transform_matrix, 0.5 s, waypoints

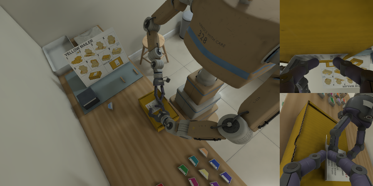R 364 -25 100, 41 77 -49, 77 1 64, 0, tips 0 -6 146, 0 7 147. L 426 -5 87, 2 -83 -56, 100 1 3, 23, tips 0 19 145, 0 -20 146. Base. Camera 589 305 950, -14 -46 -88, -87 48 -11
right matrix: -0.499 0.765 0.407 0.364 0.638 0.006 0.770 -0.025 0.587 0.644 -0.491 0.100; gripper: 0.000; thumb: 0.000 -0.006 0.146; index: 0.000 0.007 0.147
left matrix: 0.017 1.000 0.023 0.426 0.563 0.009 -0.827 -0.005 -0.827 0.027 -0.562 0.087; gripper: 0.023; thumb: 0.000 0.019 0.145; index: 0.000 -0.020 0.146
base: 0.000 0.000 0.000

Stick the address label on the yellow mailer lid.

right matrix: -0.499 0.765 0.406 0.365 0.636 0.006 0.772 -0.024 0.588 0.644 -0.490 0.105; gripper: 0.033; thumb: 0.000 -0.029 0.145; index: 0.000 0.023 0.147
left matrix: 0.010 1.000 0.020 0.425 0.573 0.010 -0.820 -0.003 -0.820 0.020 -0.573 0.081; gripper: 0.027; thumb: 0.000 0.023 0.147; index: 0.000 -0.020 0.147
